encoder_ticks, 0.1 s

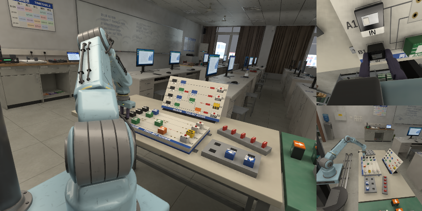R joints -57 56 -28 78 13 62 5, 522 408 52, 0 0 -100, 0 -100 0, 33. Torso joints 506. Base. Camera -128 -248 415, 80 52 -31, 56 -83 7
1403,2690,1730,2936,2192,2752,2100,33,506,0,0,2048

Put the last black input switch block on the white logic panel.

1404,2685,1731,2937,2190,2754,2099,0,506,0,0,2048
